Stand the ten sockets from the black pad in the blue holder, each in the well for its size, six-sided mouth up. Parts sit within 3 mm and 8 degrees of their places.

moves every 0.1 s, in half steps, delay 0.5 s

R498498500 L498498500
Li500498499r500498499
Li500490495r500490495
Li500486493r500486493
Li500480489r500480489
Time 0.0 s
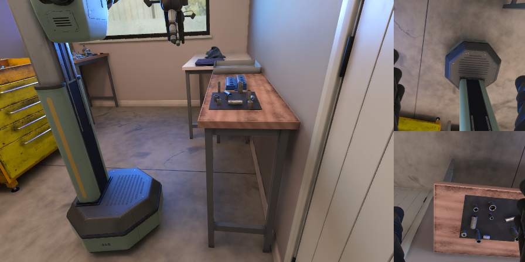C526 R478506466499600500494500600126t500425645i523574647m500574647r477574647e444411403 L476513548500600500505500400126t500576645i523426647m500426647r477426647e438416608

Li500485491r500485491
Li500487491r500487491
Li500491493r500491493
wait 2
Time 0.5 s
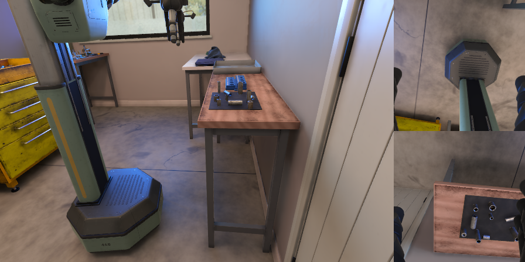C526 R478506466499600500494500600126t500425645i523574647m500574647r477574647e444411403 L476513548500600500505500400126t500576645i523415642m500426647r477415642e438416608

B503497500
B512491500
B524482500
B535473500
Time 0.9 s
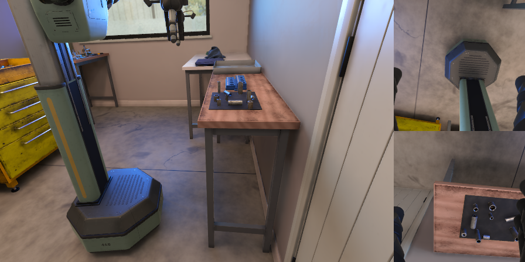C526 R478506466499600500494500600126t500425645i523574647m500574647r477574647e444411403 L476513548500600500505500400126t500576645i523399631m500426647r477399631e438416608

B542467501
B546464501
B547463500
B543466500
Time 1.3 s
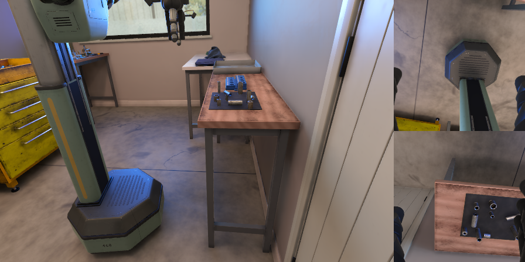C526 R480505464500600500494500600126t500425645i523574647m500574647r477574647e446411401 L478512546501600499505499400126t500576645i523398630m500426647r477398630e440416606

B536472501
B527479501
B516488500
hold
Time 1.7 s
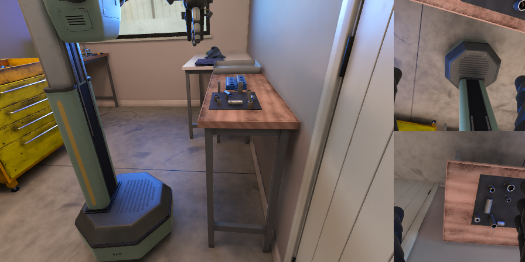C526 R502506450499600500494500600126t500425645i523574647m500574647r477574647e464411389 L499513532500600500505500400126t500576645i523398630m500426647r477398630e458416594

hold
L493498505
hold
hold
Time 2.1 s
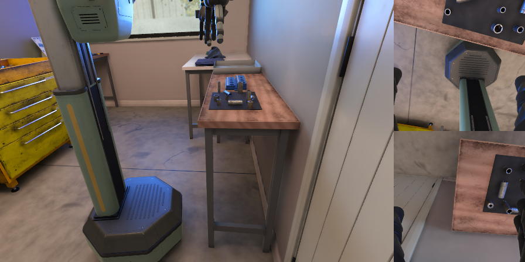C526 R516506439499600500494500600126t500425645i523574647m500574647r477574647e480411377 L513513521500600500505500400126t500576645i523398630m500426647r477398630e474416583

hold
hold
hold
hold
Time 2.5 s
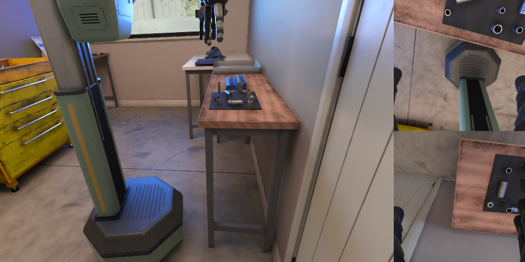C526 R515505440499600500494500600126t500425645i523574647m500574647r477574647e482411377 L512512522501600499505499400126t500576645i523398630m500426647r477398630e475416582

hold
R498500498 L500504502500498498500t500497500m500503500
R499502494 L504510503501494496500t500494500m500506500
R498502487 L503512505501492496500t500491500m500509500
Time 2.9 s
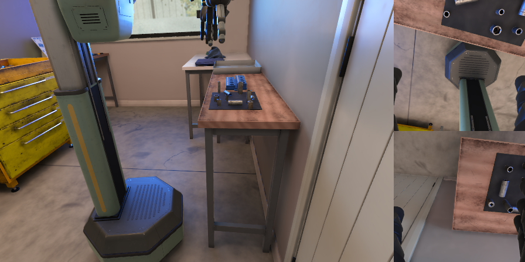C526 R517506439499600500494500600126t500425645i523574647m500574647r477574647e482411377 L514513522500600500505500400126t500576645i523398630m500426647r477398630e476416582

R495502483 L503510505501492494500t500490500m500510500
R494504477 L503514507501492492500t500490500m500510500
R495506473 L503520509501490492500t500492500m500511500
R495508471 L507524509501488492500t500494500m500511500
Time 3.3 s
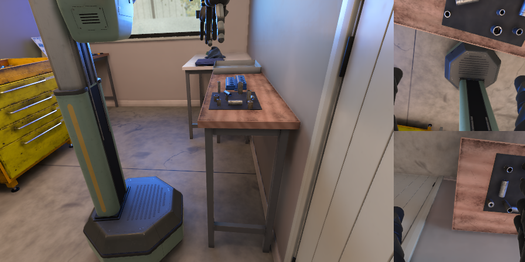C526 R516506439499600500494500600126t500425645i523574647m500574647r477574647e482411377 L514513522501600500506500400126t500574645i523398630m500428647r477398630e476416582

R496508467 L508528510502486490500t500494500m500511500
R496508463 L508530512502484490500t500494499m500511500
R495510461 L508532512502484488500t500493499m500511500
R495510461 L508532512502486488500t500492499m500511500
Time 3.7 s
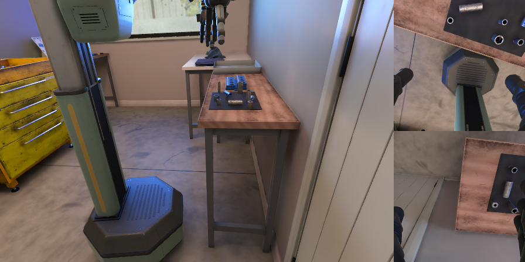C526 R516507435499600500494500600126t500425645i523574647m500574647r477574647e481412374 L515517523506600501512500401104t500562646i523398630m500440647r477398630e476418583

R495510461e484508477 L508534512504484489500t500491500m500511500
R495510461 L510534512504484489500t500491500m500505500
R495510461 L510538512504484489500t500491500m500505500
R495508461 L510536510504484490500t500491500
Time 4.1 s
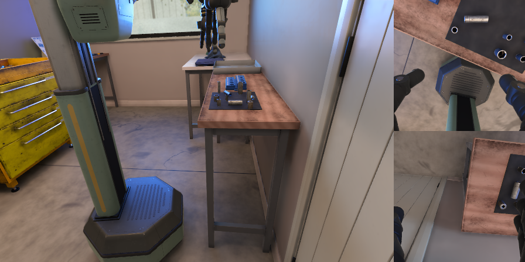C526 R515509428499600500494500600126t500425645i523574647m500574647r477574647e478415368 L518523526512599503523500403084t500556645i523398630m500454647r477398630e477421584

R495508461 L508536510504486490500t500491500e520516481
R494508462 L507534509504486490500t500496500
R494508466 L507534509506486491500t500495500
R495506471 L507532509505488493500t500498499m500504499
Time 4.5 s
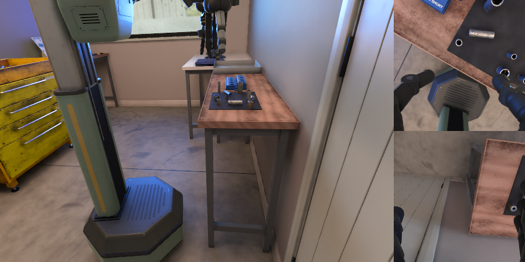C526 R515511419499600500494500600126t500425645i523574647m500574647r477574647e474417362 L520531528520598507534500406065t500547645i523398630m500464647r477398630e480425583

R497506473 L507532509503490492500t500494499i500501501m500510498r500501501
R498506477 L505528507503492494500t500498500i500500499m500499500r500500499
R497504483 L503524507503494494500
R496502489 L501522506503494494500i500498498m500495501
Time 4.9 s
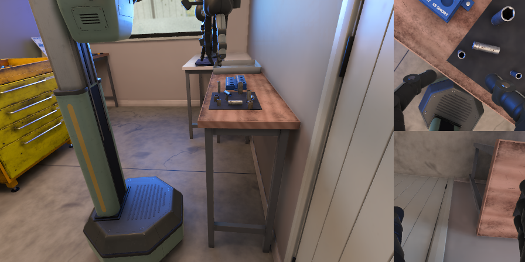C526 R514513411499600500494500600126t500425645i523574647m500574647r477574647e470421356 L523539530525596512545500411055t500539645i523398630m500466647r477398630e484429580

R497500493 L501520504i500498498
L502516502500496498500r500498498
L500512502i500496496e506522499
L498510502i500497497r500498498e503524509
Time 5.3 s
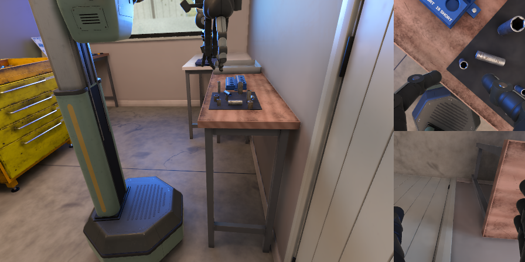C526 R514515405499600500494500600126t500425645i523574647m500574647r477574647e467423352 L524546532528594517551500414047t500535645i523399631m500470646r477399631e488434577

L497508504500500498500i500497498e503526505
L498506502r500498498
Li500496496
Li500498498
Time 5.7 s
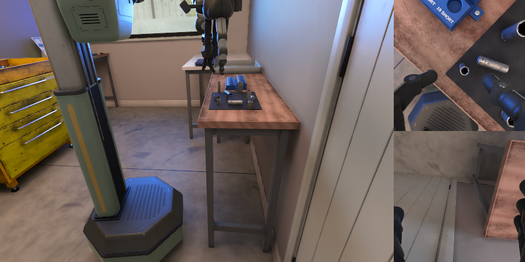C526 R514516403499600500494500600126t500425645i523574647m500574647r477574647e466424351 L525550532530594519554500416051t500536645i523401632m500467647r477402633e490437575

L498498502r500496496
hold
Lr500495496
R496496501
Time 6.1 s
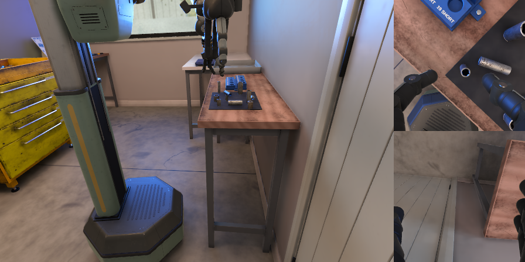C526 R514516404499600500494500600126t500425645i523574647m500574647r477574647e466424351 L525552533530593519554500416051t500536645i523399631m500467647r477404635e490441576

L496498501
R496496501 Lr500496496
L498498502r500496497
hold
hold
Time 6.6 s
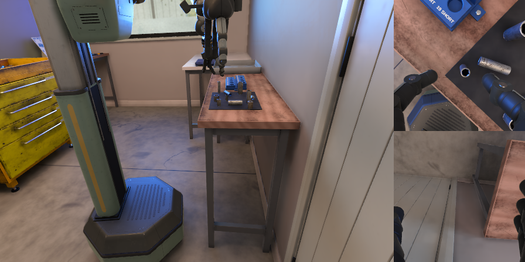C526 R514516404499600500494500600126t500425645i523574647m500574647r477574647e466424351 L525551533530593519554500416051t500536645i523398629m500467647r477403635e490441577

L500512498t500497500m500504500
L505526497t500495500m500505500
L505532495t500495500m500505500
L505530495t500495500m500505500
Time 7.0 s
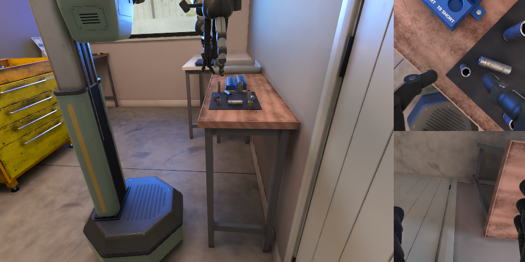C526 R513515404499600500494500600126t500425645i523574647m500574647r477574647e465424351 L525551533530593519554500416051t500536645i523398629m500467647r477400631e490441577

L503530496500498500500t500495500m500505500
L500530498t500495500m500505500e507536497
Re503492507 L500526500t500495500m500505500e501536506
L498518502t500495500m500505500e499528508
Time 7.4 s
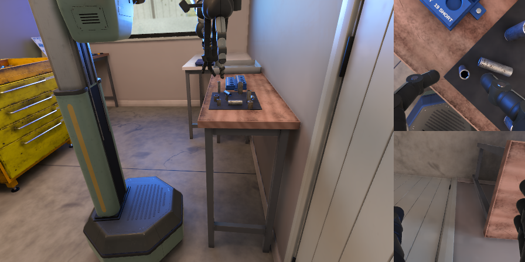C526 R513515404499600500494500600126t500425645i523574647m500574647r477574647e465424351 L526555532530593520554500416045t500533645i523398629m500470647r477398629e491443576

L498510502t500495500m500505500
L498506502t500495500m500505500
Lt500495500m500505500
Lt500495500m500505500
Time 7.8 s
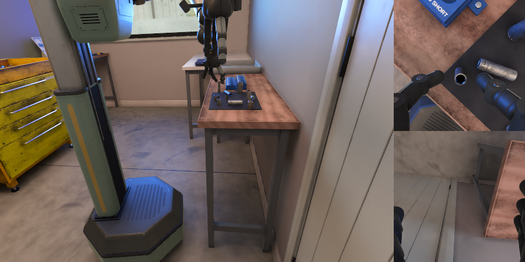C526 R513515403499600500494500600126t500425645i523574647m500574647r477574647e465424351 L527562531530593520555500416034t500528645i523398629m500476647r477397629e493449574

Lt500495500m500505500
Lt500495500m500505500
Lt500495500m500505500
Lt500495500m500506500
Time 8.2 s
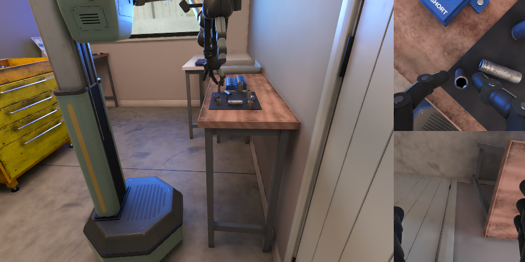C526 R513515404499600500494500600126t500425645i523574647m500574647r477574647e465423351 L527564531530593520555500416023t500522645i523398629m500482647r477397629e493453575

Lt500495498i500501501m500508496r500501501
Lt500487494i500505504m500521489r500505504
Lt500479489i500506505m500532480r500506505
Lt500477488i500506505m500533479r500506505
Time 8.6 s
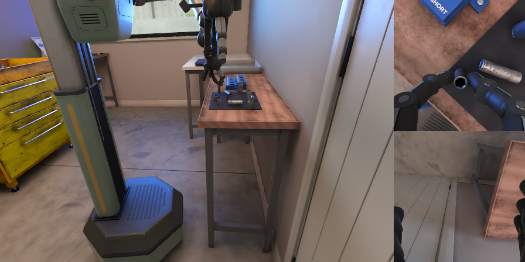C526 R513515404499600500494500600126t500425645i523574647m500574647r477574647e465423351 L527564531530593520555500416012t500517645i523398629m500487647r477397629e493453575

Li500506505m500534479r500506505
Li500506505r500506505
Li500507505r500507505
Li500507504r500506504
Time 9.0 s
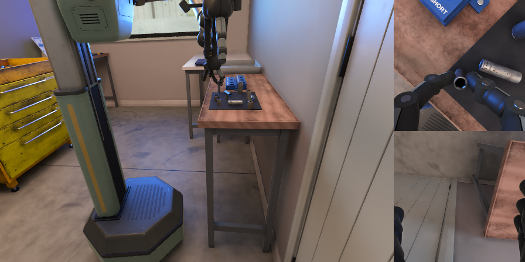C526 R513515403499600500494500600126t500425645i523574647m500574647r477574647e465423351 L527564531530593520555500416008t500515645i523400631m500489646r477400631e493453575

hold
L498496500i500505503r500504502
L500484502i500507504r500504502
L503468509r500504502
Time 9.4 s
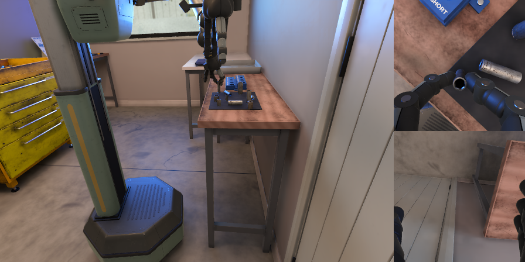C526 R513515404499600500494500600126t500425645i523574647m500574647r477574647e465423351 L527564531530593520555500416007t500514644i523407637m500489646r477407637e493453575

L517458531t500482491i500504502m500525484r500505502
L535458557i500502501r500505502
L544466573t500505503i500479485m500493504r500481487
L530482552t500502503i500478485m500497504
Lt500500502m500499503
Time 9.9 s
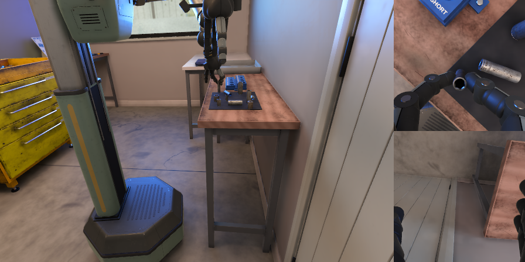C526 R513515404499600500494500600126t500425645i523574647m500574647r477574647e465423351 L527563532530593520555500416000t500510642i523415642m500498643r477414641e493452575

Lt500497501
Lt500495500r500498498
L498498500t500495500
Lt500492496i500501501m500513494r500501500
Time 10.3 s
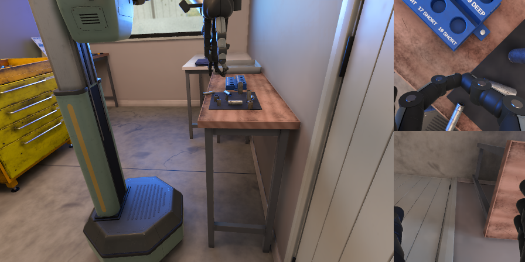C526 R513515403499600500494500600126t500425645i523574647m500574647r477574647e465423351 L534555542530593520555500416000t500510643i523415642m500497643r477415642e487447583

Lt500494497i500508506m500511495r500507505
Lt500497498i500508506m500506497
Li500506505r500502502
Lt500497499i500507505m500505498
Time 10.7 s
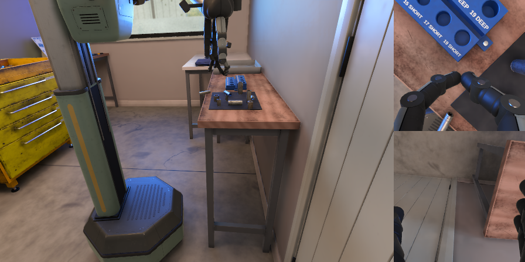C526 R513515404499600500494500600126t500425645i523574647m500574647r477574647e465423351 L535554544530593520555500416000t500510645i523397629m500495647r477398630e486447585

Lt500497499i500505504r500496497
Li500502501m500505498
Li500501500
Lt500498498
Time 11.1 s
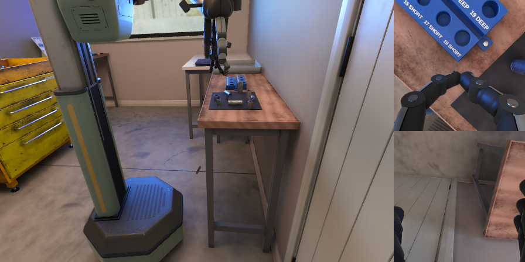C526 R513515404499600500494500600126t500425645i523574647m500574647r477574647e465423351 L536554544530593520555500416000t500509645i523404634m500495647r477407637e486447585

hold
hold
Lm500504498
hold
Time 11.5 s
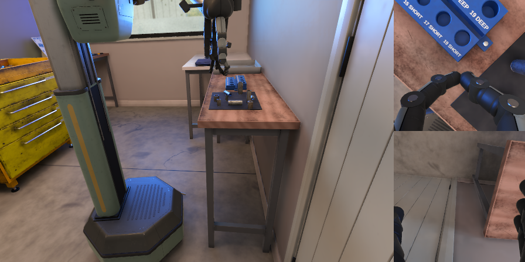C526 R513515404499600500494500600126t500425645i523574647m500574647r477574647e465423351 L536554544530593520555500416000t500509645i523409638m500495647r477407637e486447585

hold
hold
hold
hold
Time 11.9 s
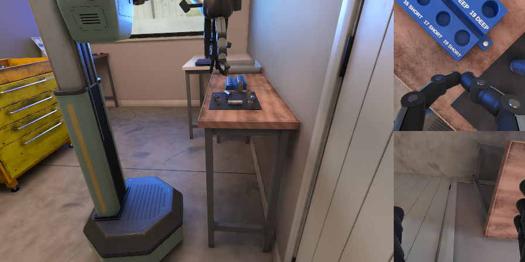C526 R513515404499600500494500600126t500425645i523574647m500574647r477574647e465423351 L536554544530593520555500416000t500510644i523409638m500496646r477407637e486447585

hold
L494486501
L488470500
L476454500
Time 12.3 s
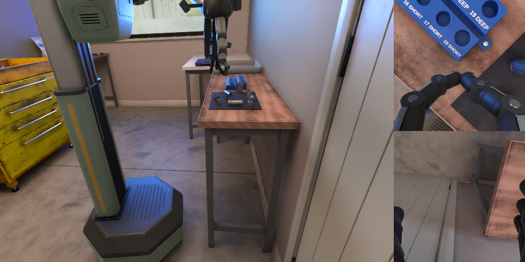C526 R513515404499600500494500600126t500425645i523574647m500574647r477574647e465423351 L536554544530593520555500416000t500510644i523409638m500496646r477407637e486447585

L464442500
L452434498t500498499
L444428496
L438428497e472442509
